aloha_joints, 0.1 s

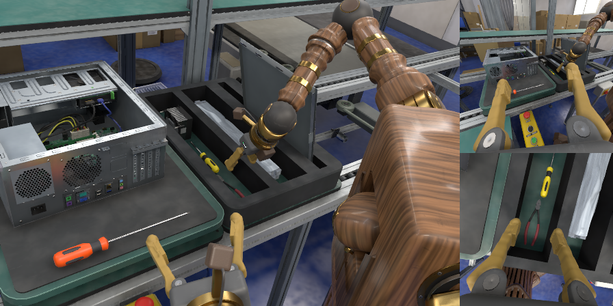R joints 133 62 19 138 51 68 126, 361 -371 130, 33 -31 -89, -70 -71 -1, 56. L joints 141 69 25 140 73 -19 28, 377 117 354, 39 -92 -6, -88 -40 26, 100. Torso joints 377. Camera 316 506 788, 7 -80 -59, -97 -19 13
[2.463, 1.212, 0.434, 2.449, 1.280, -0.340, 0.491, 1.00, 2.322, 1.080, 0.335, 2.415, 0.893, 1.191, 2.204, 0.56, 0.377]

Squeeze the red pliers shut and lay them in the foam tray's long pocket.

[2.463, 1.212, 0.435, 2.450, 1.282, -0.338, 0.490, 1.00, 2.504, 1.110, 0.321, 2.447, 1.046, 1.246, 2.094, 0.56, 0.377]
